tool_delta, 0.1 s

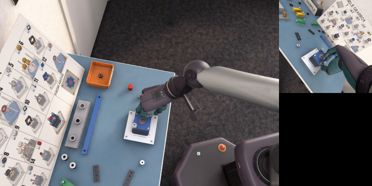R 85 803 299, 1 100 0, -98 1 -21, 17, tips 15 31 124, 23 63 125, 6 63 125, -10 40 66, -21 39 59. Base. Camera 925, 5 91 42, 100 -6 0

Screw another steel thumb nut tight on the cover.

R499501499499499427501t500500500i500500500m500500500r500500500l500500500 B500500500
